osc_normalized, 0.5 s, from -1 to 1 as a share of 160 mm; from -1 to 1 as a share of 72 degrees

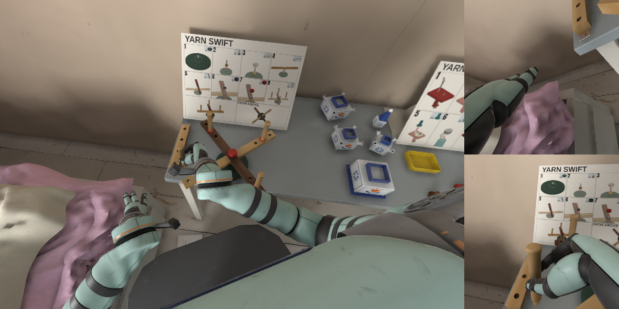R 429 2 134, 41 58 -70, 81 -58 0, 3, tips 13 29 105, 13 53 106, 5 37 58. L 313 163 52, -4 13 -99, -96 -27 1, 25, tips 47 -87 63, 23 -121 81, 4 -129 85. Base. Camera 111 -16 670, 45 -20 -87, -33 -94 4

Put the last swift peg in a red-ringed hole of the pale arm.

[-0.256, -0.166, 0.074, 0.001, -0.001, 0.085, 1.00, 0.000, 0.000, 0.000, 0.000, 0.000, 0.000, 0.000, 0.000, 0.000, 0.000, 0.000, 0.000, 0.000, 0.000, 0.000, 0.40, 0.000, 0.000, 0.000, 0.000, 0.000, 0.000, 0.000, 0.000, 0.000, 0.000, 0.000, 0.000]
